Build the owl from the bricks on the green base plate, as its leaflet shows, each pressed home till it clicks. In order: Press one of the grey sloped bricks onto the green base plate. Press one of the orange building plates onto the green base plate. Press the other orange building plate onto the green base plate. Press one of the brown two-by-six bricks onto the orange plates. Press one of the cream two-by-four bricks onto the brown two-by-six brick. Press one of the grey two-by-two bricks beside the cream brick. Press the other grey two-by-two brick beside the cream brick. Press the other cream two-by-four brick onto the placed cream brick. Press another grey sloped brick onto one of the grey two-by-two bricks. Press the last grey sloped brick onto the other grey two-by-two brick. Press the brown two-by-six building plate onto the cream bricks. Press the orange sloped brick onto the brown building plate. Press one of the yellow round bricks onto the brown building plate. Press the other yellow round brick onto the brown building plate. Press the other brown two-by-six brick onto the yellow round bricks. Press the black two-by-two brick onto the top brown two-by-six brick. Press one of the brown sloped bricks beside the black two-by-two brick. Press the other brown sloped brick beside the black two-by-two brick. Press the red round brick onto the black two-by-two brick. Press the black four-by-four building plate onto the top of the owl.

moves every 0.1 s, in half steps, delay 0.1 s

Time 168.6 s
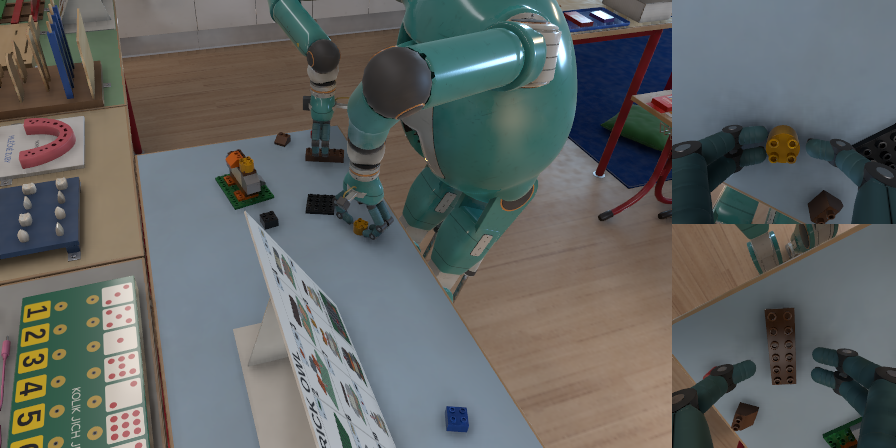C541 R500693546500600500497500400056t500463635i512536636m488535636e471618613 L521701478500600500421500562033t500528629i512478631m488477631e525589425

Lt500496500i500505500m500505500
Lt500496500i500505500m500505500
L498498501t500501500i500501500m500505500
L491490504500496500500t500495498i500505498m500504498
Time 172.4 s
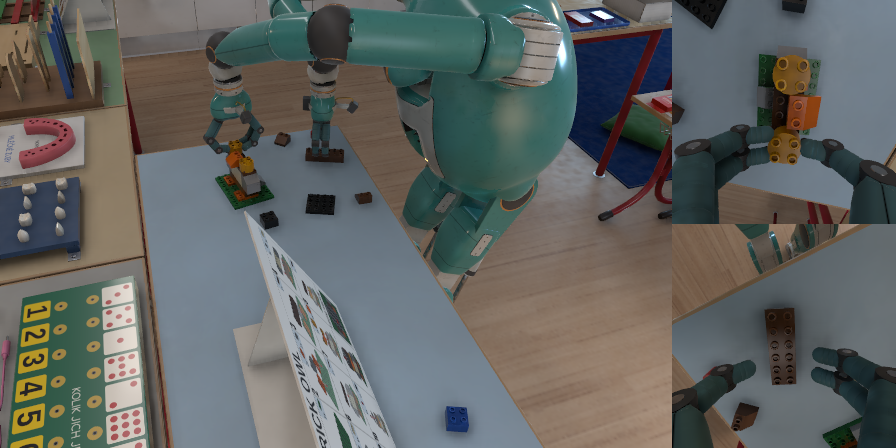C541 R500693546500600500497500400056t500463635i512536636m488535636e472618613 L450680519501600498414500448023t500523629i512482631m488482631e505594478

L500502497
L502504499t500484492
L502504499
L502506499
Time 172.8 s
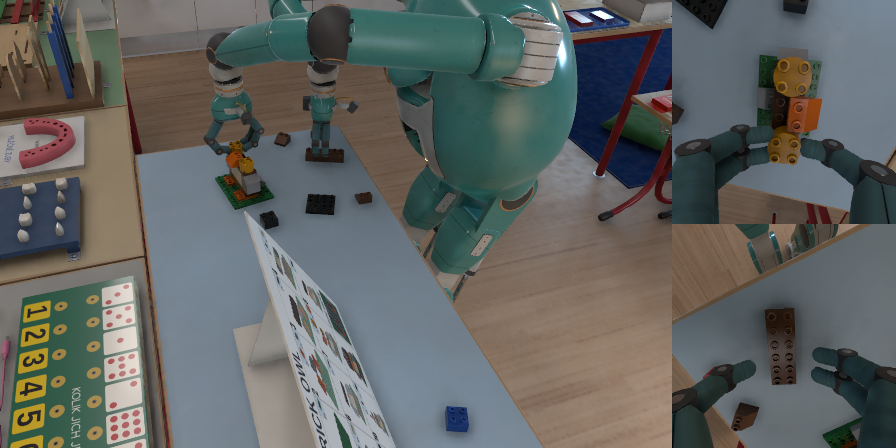C541 R500693546500600500497500400056t500463635i512536636m488535636e472618613 L451680519501600498415500447023t500523629i512483631m488482631e504594477

L502512499
L502520499
L502524499
L503524498
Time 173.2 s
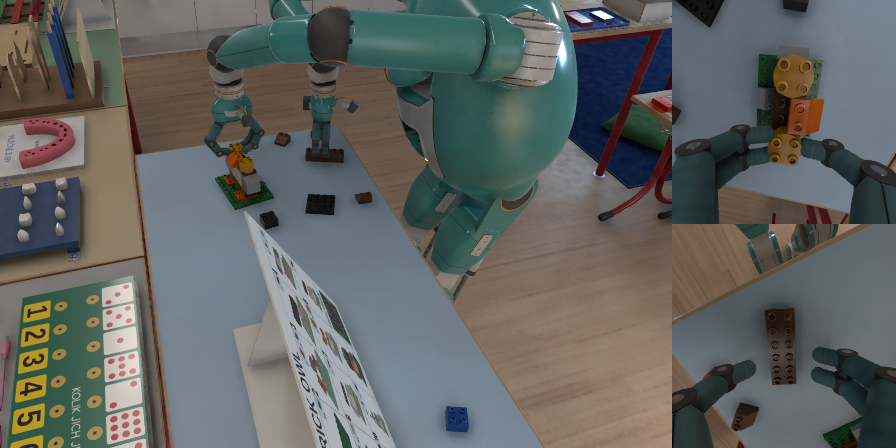C541 R500693546500600500497500400056t500463635i512536636m488535636e472618613 L451681519501600498415500447024t500523629i512483630m488482630e505595477

L502524499503500493500t500482491i500515493m500515493
L500524497505500489500
L502522499504500492500
L503522498
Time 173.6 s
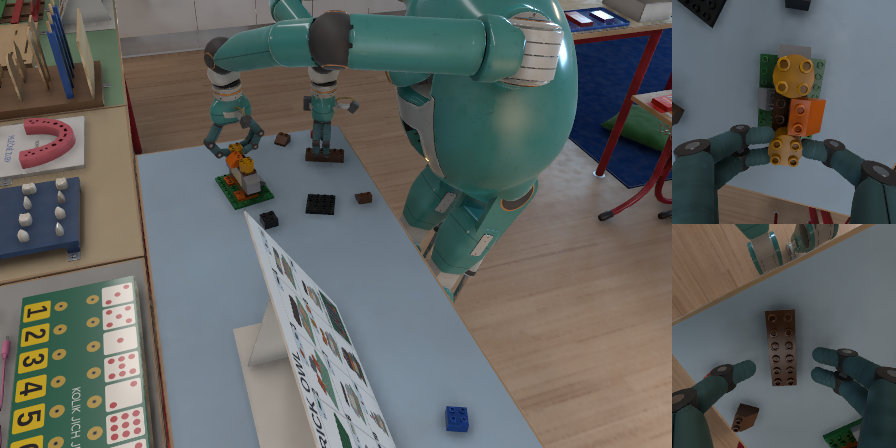C541 R500694546500600500497500400056t500463635i512536636m488535636e472618613 L451682519505600501415504447024t500523628i512482630m488482630e504597478

hold
hold
R503504500t500505495i500495495m500496495 L503512500495500503500t500491497i500508497m500508497
R508510501 L501504502493502507500t500499500i500501500m500501500
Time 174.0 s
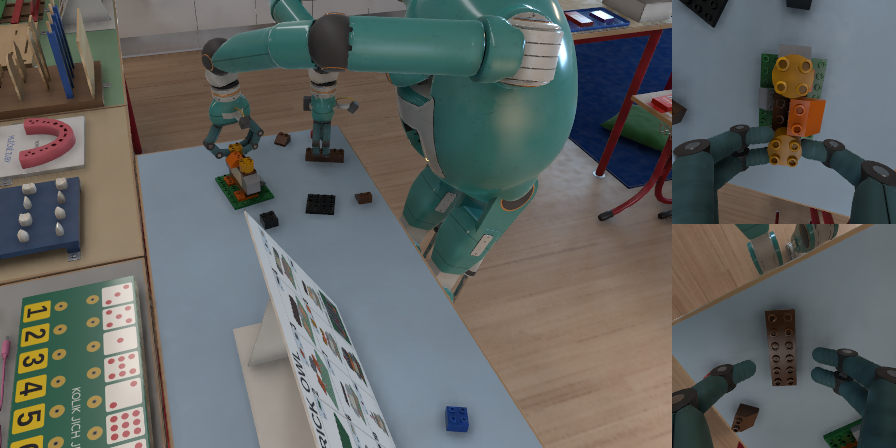C541 R500694546500600500497500400054t500464634i512535635m488535635e472619613 L451682519504600500415503447024t500523628i512483630m488482630e504597478

R508518501i500495495m500496495 L500502503495500506500t500502499i500499500m500499500
R507524503t500502498i500496498m500496498 Lt500503499i500497500m500497500
R504528502i500495500m500496499 Lt500504500i500496500m500496500
R502528499i500495500m500495500 L500498500t500508502i500489500m500490500
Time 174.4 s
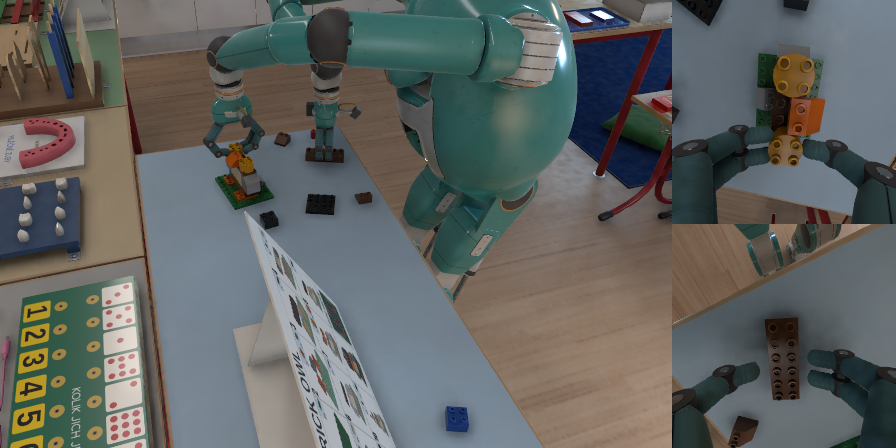C541 R502699546500600500497500400044t500468629i512529630m488529631e472622613 L450682519501600498415500447029t500526628i512480630m488480630e504595478

R500520500t500502500i500495500m500495500 L500488500t500511507i500484506m500485506
R500510500t500503500i500495500m500495500 L500478497t500509506
R500506500t500507500i500495500m500495500 L504466492t500505504
Ri500495500m500495500 L510460483
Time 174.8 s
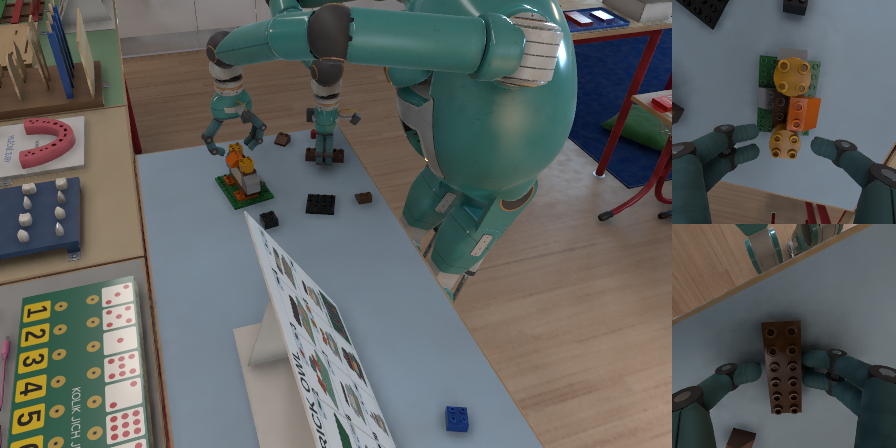C541 R502702546500600500497500400035t500471630i512523630m488524631e473624612 L451677518501600498415499447054t500537634i512465636m488466636e505592476

Ri500495500m500495500 L519468464
R500500500t500503500i500495500m500495500 L528486446m500499500
Rt500501499i500498499m500498499 L538496426
R500498500t500508496i500494497m500493497 L548500409503500500500
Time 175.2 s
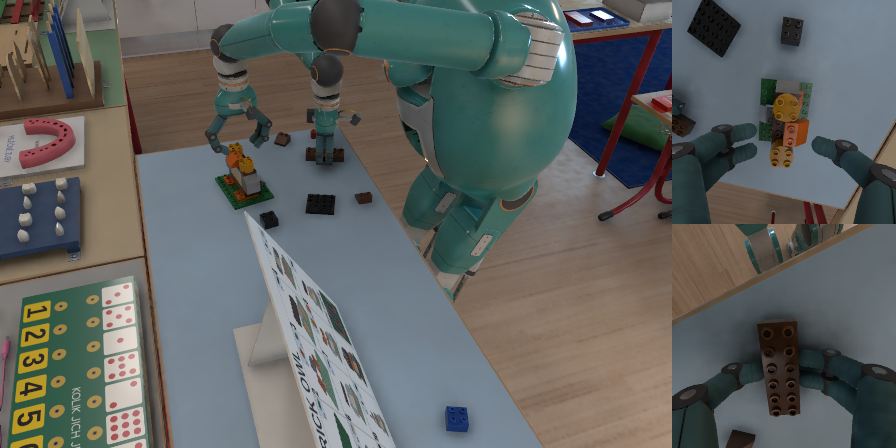C541 R502702546500600500497500400028t500474630i512520631m488520631e473624613 L457673507501600498415499447055t500537634i512465636m488465636e507584463

R500490500t500514492i500489494m500489494 L552500401e538462404
R499478498t500516491i500488493m500488493 L555500397502498499500t500500501
R494456495500504500500t500517492i500485494m500485494 L553500398
R485434489500510500500m500486494e488454494 L550502405
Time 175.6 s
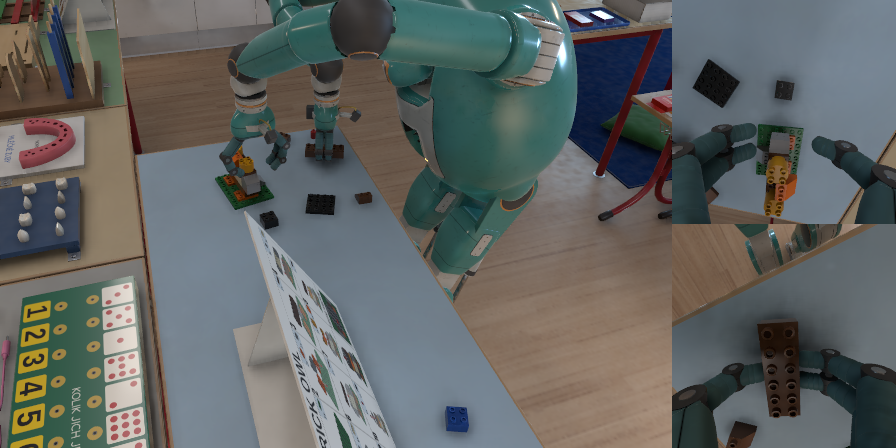C541 R501696546500600500496500400026t500476629i512519630m488519630e472621613 L468673485500600499416500447055t500537635i512465636m488464636e517577442

R468418476500520500500i500486494e485442489 L542500421500500500500
R449414463500532500500 L534502437
R430426449502544499500 L521506458502500499500
R417446439502552499500 L511512477
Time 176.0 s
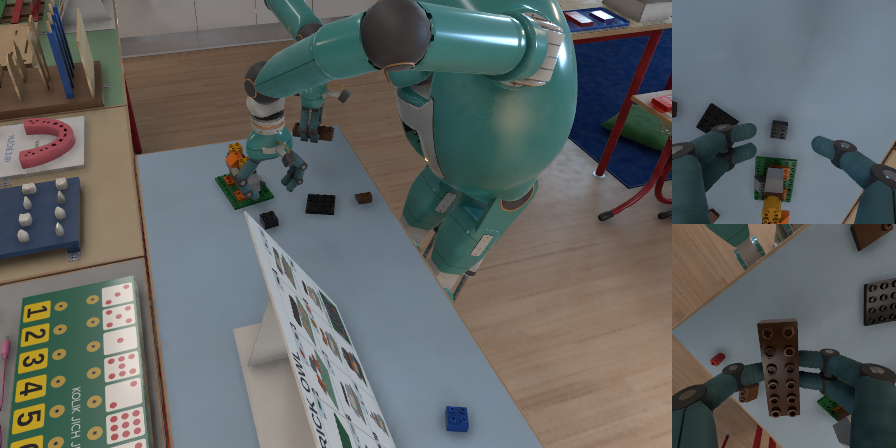C541 R490679538500600500472500404026t500476629i512519630m488519630e469610609 L476673471500600500416500447055t500537635i512465636m488464636e525575431

R410470432500556500500 L505518489
R406488430500558500500 L500518497
R406496430500560500500 L500512500
R410498432498558501500e496500439
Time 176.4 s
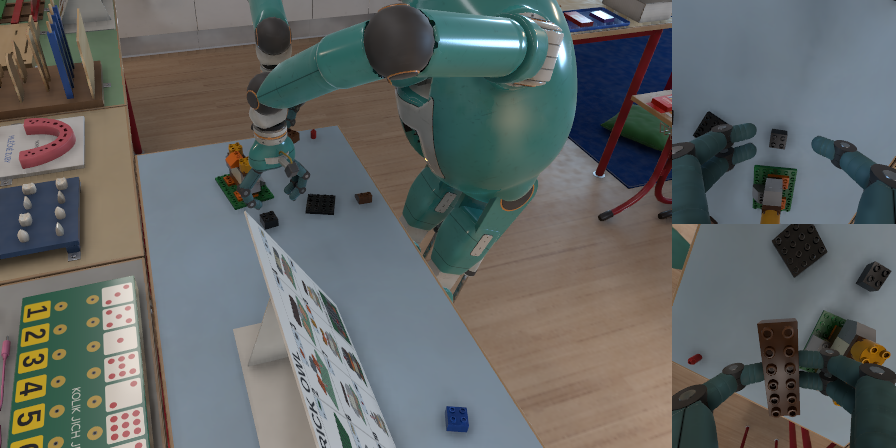C541 R472675525501600501438501422026t500476629i512519630m488519630e467609600 L477676469500600500416500446055t500537635i512465636m488464636e525576430

R424500441498548501500e499498444
R439500455498538501500
R459502470498526501500
R474502481498514501500
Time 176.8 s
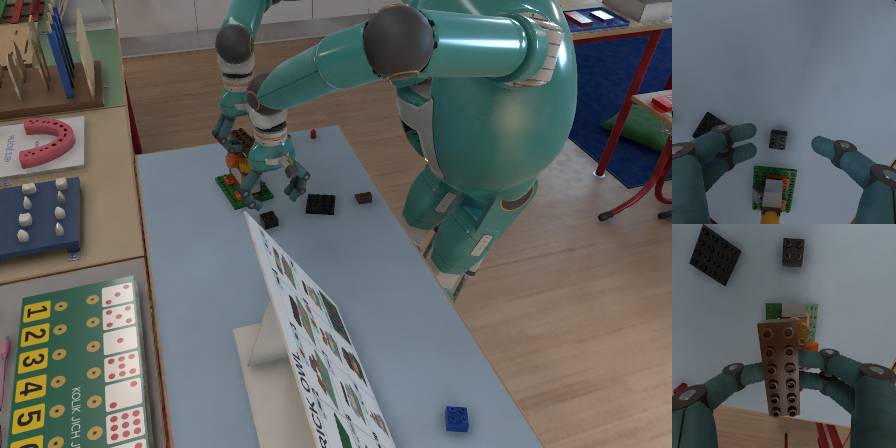C541 R455675513501600500414501448026t500476629i512519630m488519630e467609586 L477676469500600500416500446055t500537635i512465636m488464636e525577430

R487500492500506503500
hold
hold
hold
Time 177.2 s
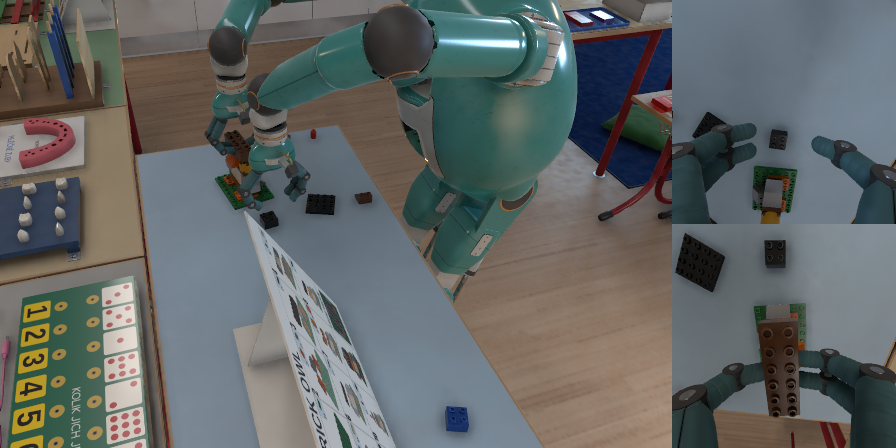C541 R454675512500600500413500451026t500476629i512519630m488519630e467609584 L477676469500600500416500446055t500537635i512465636m488464636e525577430

hold
R500502500
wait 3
R502506503499502498500
R502510506
R502510506
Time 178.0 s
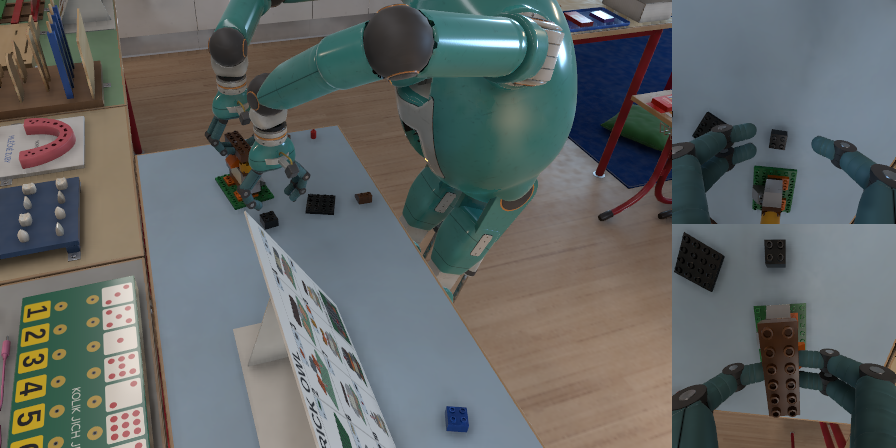C541 R454676512501600500413501452026t500476629i512519630m488519630e467610585 L477676469500600500416500446055t500537635i512465636m488464636e525577430

R501506502
R500504500
hold
hold
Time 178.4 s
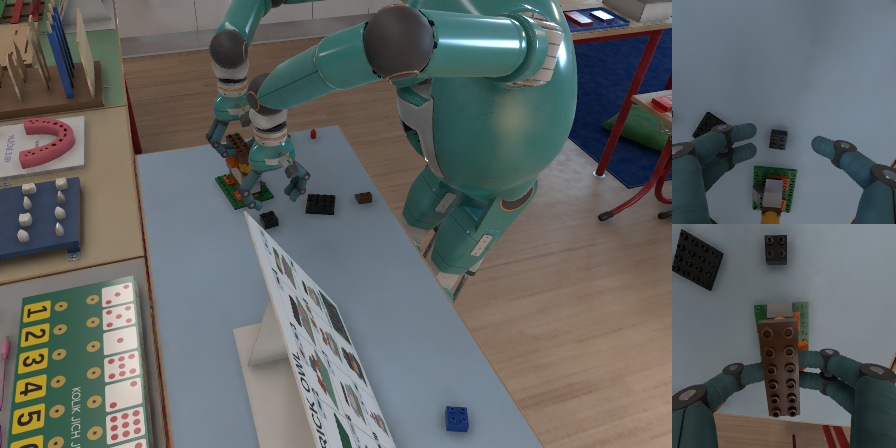C541 R454677512501600500413500452026t500476629i512519630m488519630e467611586 L477676469500600500416500446055t500537635i512465636m488464636e525577430

hold
R500502500
hold
R500504503
R498504504
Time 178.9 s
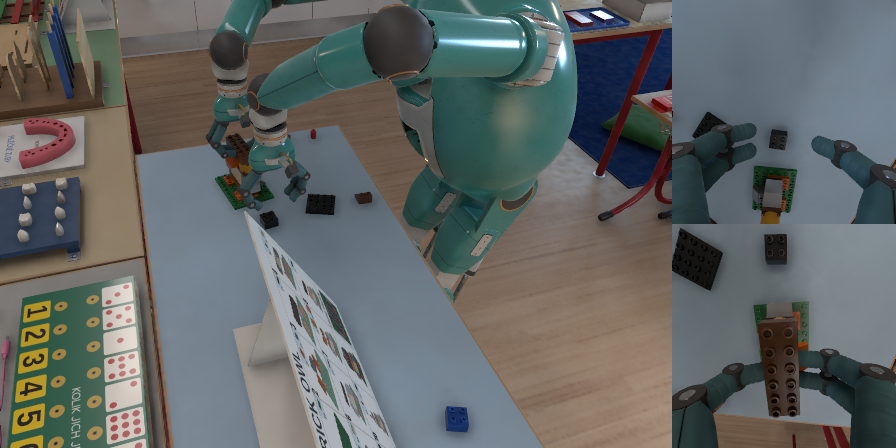C541 R454677513501600500413500452026t500476629i512519630m488519630e467611586 L477676469500600500416500446055t500537635i512465636m488464636e525577430

R498506504
R498508504
R500518503
R501528504
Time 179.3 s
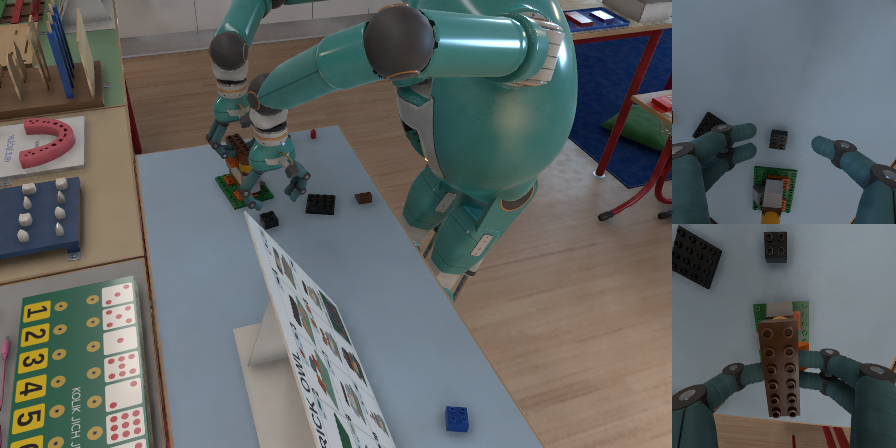C541 R454678513500600499413500451026t500476629i512519630m488519630e467611586 L477676469500600500416500446055t500537635i512465636m488464636e525577430

R503538505
R503544505
R503540505500500503500
R505532507497500510500
